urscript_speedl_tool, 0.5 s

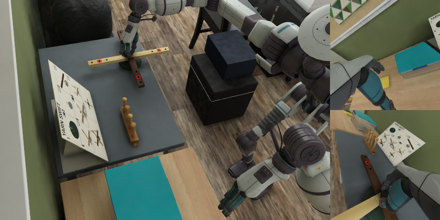R -104 1131 1278, 2 100 1, -53 2 -85, 21, tips 23 36 153, 33 77 154, 9 79 154. L 299 864 366, 0 100 0, 82 0 57, 119, tips 22 14 152, 30 -130 154, 6 -130 154. Base. Camera 1210, 6 78 62, 100 -8 0

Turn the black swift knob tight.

speedl(in_tool([-0.001, 0.004, 0.000, -0.01, 0.00, 1.41]), a=5) # right
rq_move(241) # right
set_thumb([-0.002, 0.001, -0.001]) # right
set_index([0.000, 0.000, 0.000]) # right
set_middle([0.000, 0.000, 0.000]) # right
speedl(in_tool([0.000, 0.000, 0.000, 0.00, 0.00, 0.00]), a=5) # left
rq_move(0) # left
set_thumb([0.000, 0.000, 0.000]) # left
set_index([0.000, 0.000, 0.000]) # left
set_middle([0.000, 0.000, 0.000]) # left
set_base([0.000, 0.000, 0.000])
